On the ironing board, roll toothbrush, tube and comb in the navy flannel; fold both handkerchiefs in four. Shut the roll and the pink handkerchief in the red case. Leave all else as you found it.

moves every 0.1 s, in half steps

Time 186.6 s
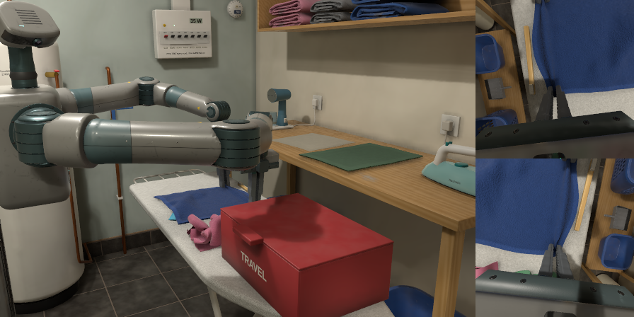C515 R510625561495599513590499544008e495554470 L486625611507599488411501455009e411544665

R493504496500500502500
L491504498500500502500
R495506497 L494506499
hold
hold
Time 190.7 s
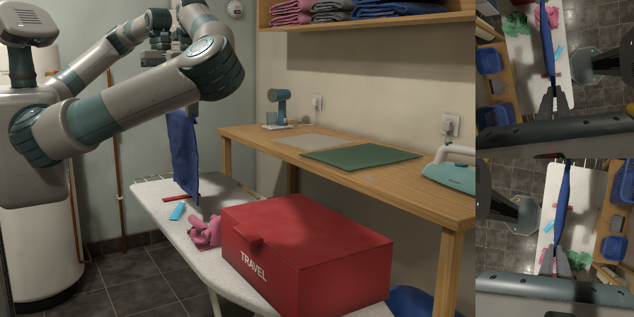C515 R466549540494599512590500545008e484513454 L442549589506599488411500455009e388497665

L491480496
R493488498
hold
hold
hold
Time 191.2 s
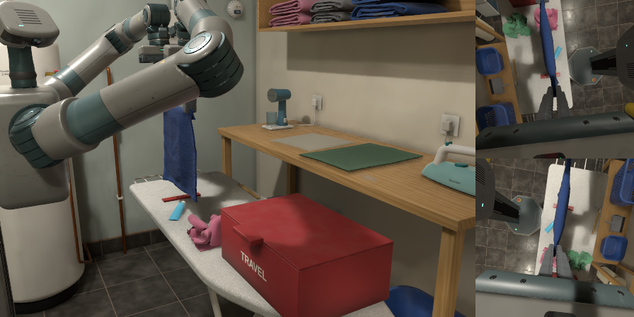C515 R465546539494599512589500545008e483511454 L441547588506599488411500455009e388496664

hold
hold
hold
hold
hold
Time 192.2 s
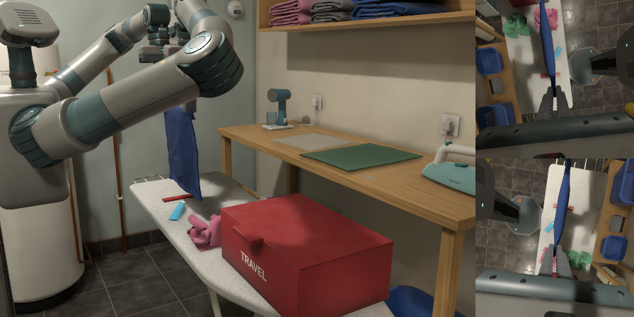C515 R465546539494599512589500545008e483511454 L441547588506599488411500455009e388496664

hold
hold
hold
hold
hold
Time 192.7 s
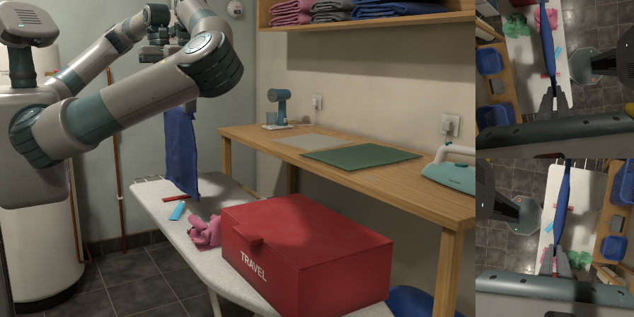C515 R465547539494599512589500545008e483511454 L441547588506599488411500455009e388496664

hold
hold
hold
hold
hold
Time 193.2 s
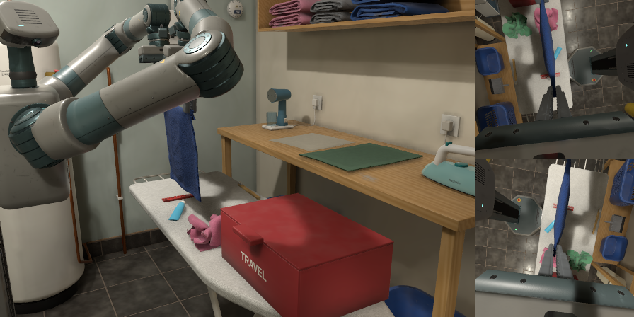C515 R465547539494599512589500545008e483511454 L441547588506599488411500455009e388496664

hold
hold
hold
hold
hold
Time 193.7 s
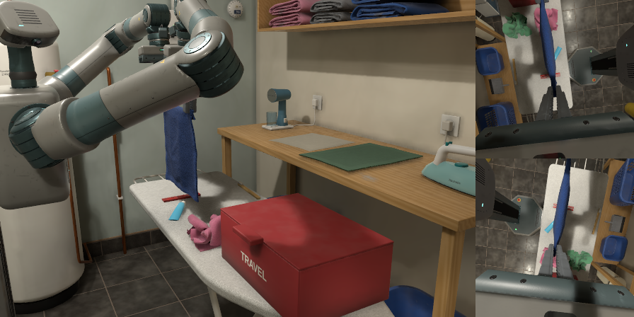C515 R465547539494599512589500545008e483511454 L441547588506599488411500455009e388496664

hold
hold
hold
hold
hold
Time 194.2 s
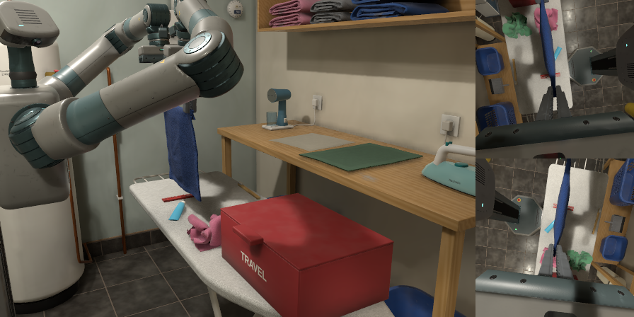C515 R465547539494599512589500545008e483511454 L441547588506599488411500455009e388496664

hold
hold
hold
hold
hold
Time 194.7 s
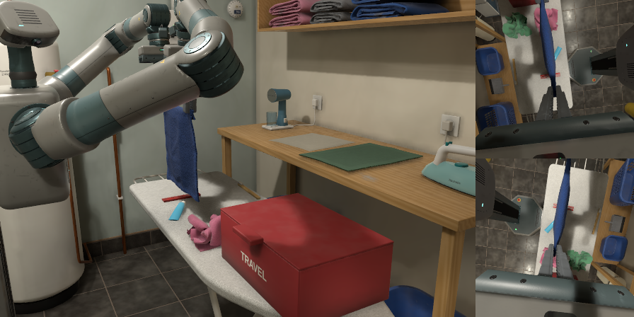C515 R465547539494599512589500545008e483511454 L441547588506599488411500455009e388496664

hold
hold
hold
hold
hold
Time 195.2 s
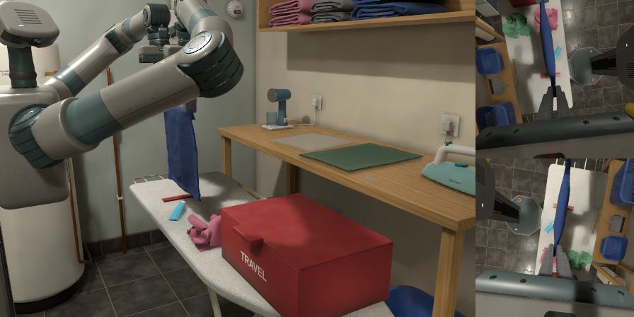C515 R465547539494599512589500545008e483511454 L441547588506599488411500455009e388496664

hold
hold
R491498506 L491498506
R486498512 L484498512
R477498522e501488522 L475498523
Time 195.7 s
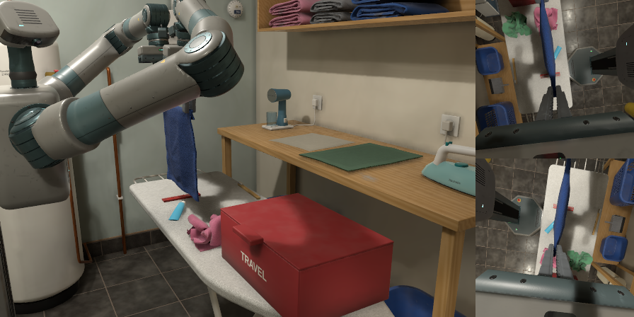C515 R464547540494599512589500545008e484511454 L440547589506599488411500455009e387496665

R466498531e501484531 L466498531
R458498539e502480541 L456498539
R451498545e502478549 L450498547
R446498550e501478555 L446498550
R445500552e500478560 L447498554
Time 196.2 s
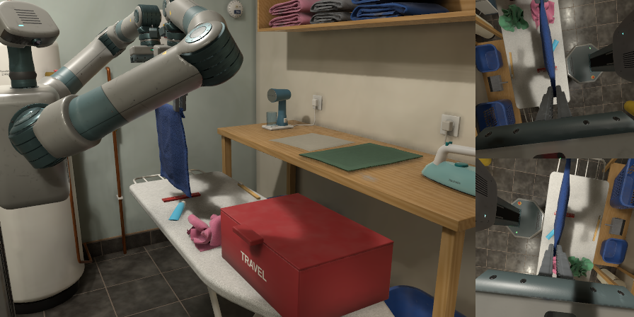C515 R456547548494599512589500545008e484506462 L432546598506599487411500455009e379498671

R445500554e498478562 L445500554
R447500554 L445500554
R447500554 L447500554
R447500554 L447500554
R449500553 L448500556
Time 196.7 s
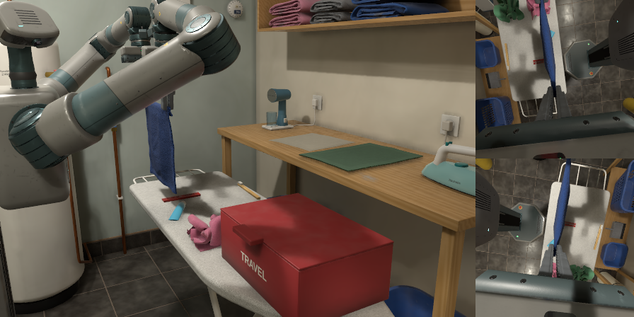C515 R446547559494599512589500545008e483502475 L422547609506599487411500455009e366502679

R449500553 L448500556500502502500e436522532
R449500553 L450500555e435522530
R449502553 L450500555e435524528
R450502555 L449500553e437530528
R451502555 L451502555
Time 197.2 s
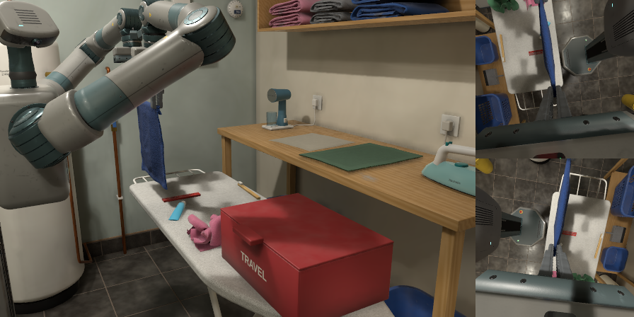C515 R436547570494599512589500545008e481497488 L412547620505599487410499456009e353507685

R453504554 L451504555502500500500
R453508554 L454508556
R453510554 L454510556
R456514556e481490564 L455514554
R457520553 L455520554
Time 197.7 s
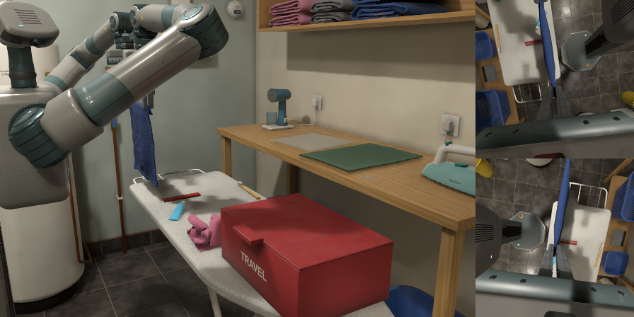C515 R428549581494599512589500545008e477495502 L404549631506599487410500456009e341515690

R462528548 L462528548
R480540538 L480540538
R505550528 L502550526
R526556521 L526554521
R537556518 L537556518e508522506
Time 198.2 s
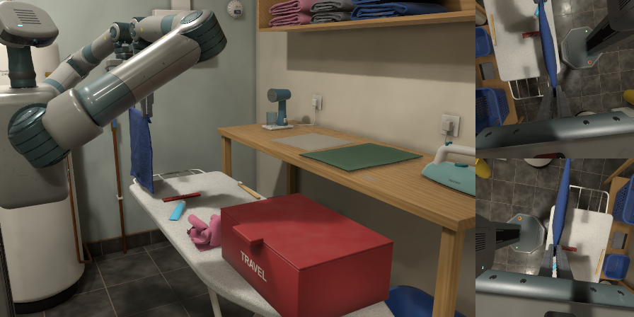C515 R426558590494599512589500545008e476497510 L402558639506599487410500456009e334522693

R543554518 L544552520
R546550520 L546550522
R548546521 L549546523
R553542522 L551542525
R555540524 L556538526
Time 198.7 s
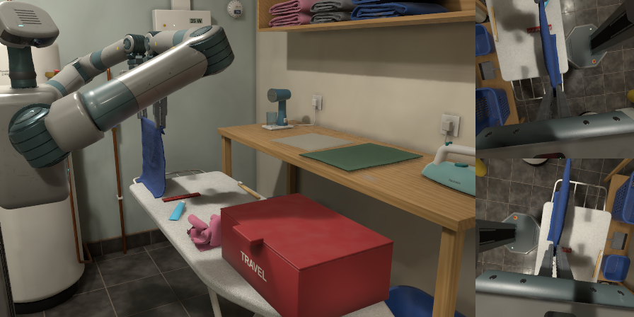C515 R436568594494599512589500545008e480506512 L411568644505599487410499456009e338526693

R558538525 L556538526
R558536525 L558536525
R556536526 L556536526
R555538524500502500500e510530508 L556538526
R553542524 L553540524
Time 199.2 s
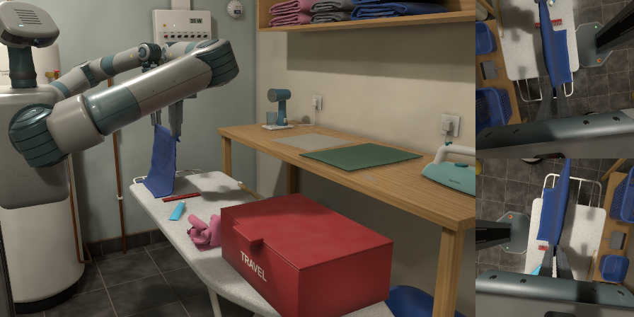C515 R447576600493599512590501544008e483513513 L423576649505599487410499456009e345529694

R553544524 L551544523e531516501
R551546523 L551546523e533512498
R551546523 L549546523
R548548521 L549548523
R548550521 L546548522
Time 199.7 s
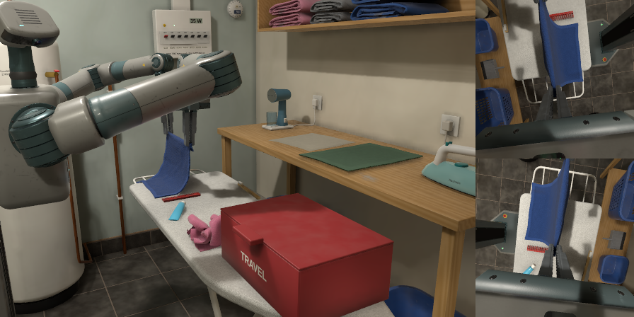C515 R458586605493599512590501544008e485519515 L433585655505599487410499456009e351532694

R546550520 L546550522
R546550520 L546550522
R546552520 L546552522
R544552520 L544552520
R544554520 L544552520
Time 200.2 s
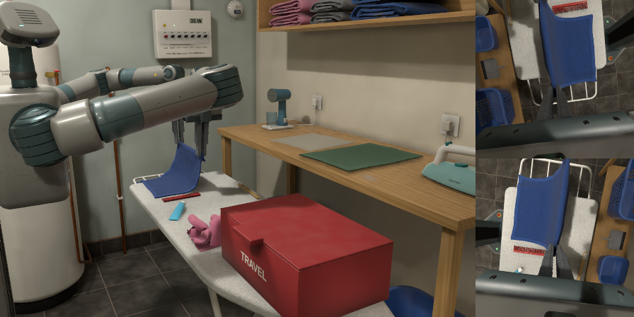C515 R466595609493599512590501544008e486527517 L442595659505599487410499456009e357537693

R543554518 L542554521
R543556518 L543554518
R542556519 L541556517
R539558517 L539556517
R539558515 L537558518e533522492
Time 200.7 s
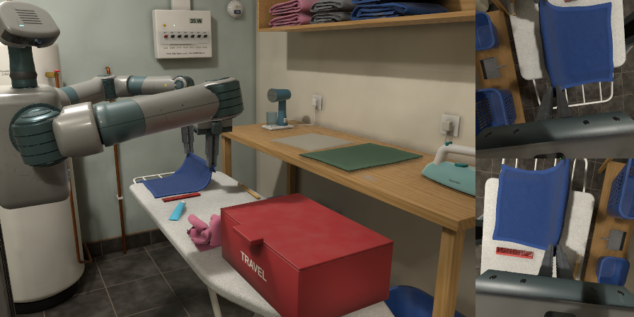C515 R475608614493599512590501544008e487535521 L451607663505599487410499456009e364542692

R539558515 L537558518
R539558515 L537558518
R537558516 L537556518
R535552516 L537552516
R532546515 L532546515
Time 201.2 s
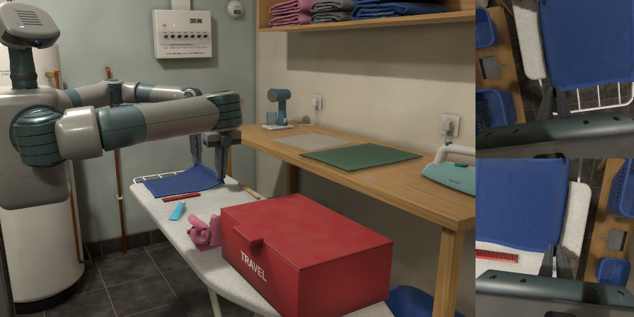C515 R483619618493599512590501544008e486544524 L458619667505599487410499456009e370546690

R527534510 L527534510
R520524507 L518524508
R511514503 L511514503
hold
L502500500
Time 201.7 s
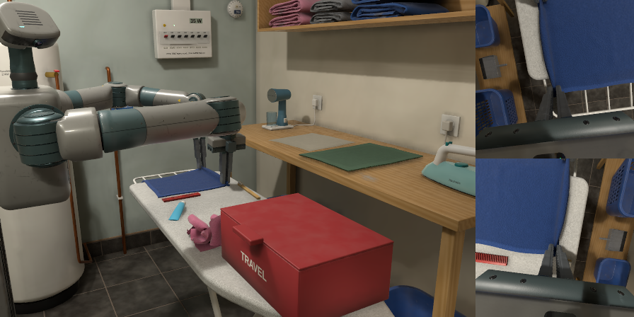C515 R486623619493599512590501544008e486547526 L462624669506599487410499456009e374549689

hold
hold
hold
hold
L501496496
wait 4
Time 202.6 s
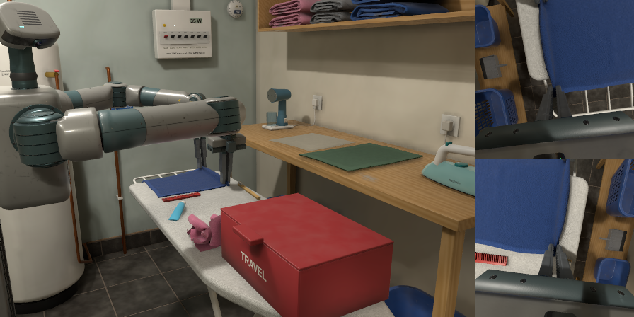C515 R486624619494599512590501544008e486547526 L462623669506599488410500456009e374549689

R504498499502500500503 L504498499500500500505
R509498502502500500517 L507498502500500500517
R513498503 L511496503
R513494503500500500511 L511494503500500500510
R509490502 L511490502
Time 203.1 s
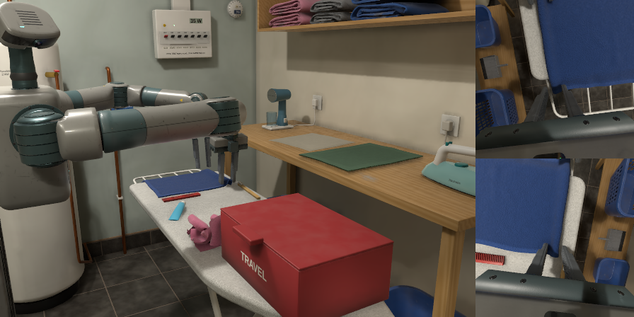C515 R488623620494599512590500544036e485548527 L464623669505599487410499456036e375549688

R506486501 L506488501
R504484499 L503484497
R501482498 L501482496
R499482496 L501480496
R499482496 L501480496
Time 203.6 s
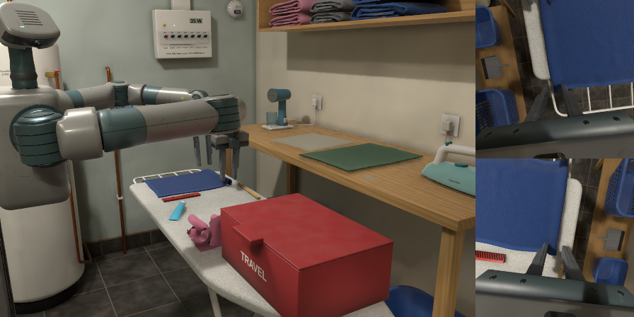C515 R489621620494599512590500544036e485546527 L465621670506599487410499456036e376548688

R499482496 L501482496
R500482498 L499482496
L499486496
hold
hold
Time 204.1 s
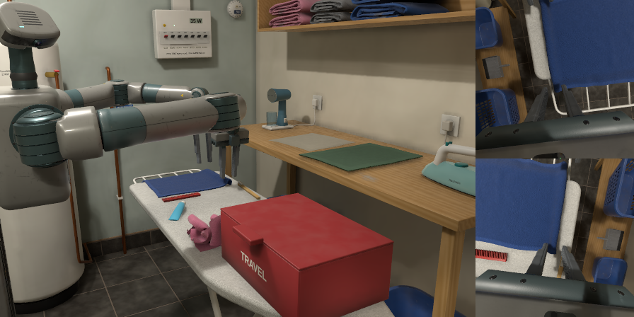C515 R489618620494599512590500544036e485545527 L465618669506599487410500456036e376547688

hold
hold
hold
R499498494
R501498494
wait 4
R499490496 L497490495500504498500
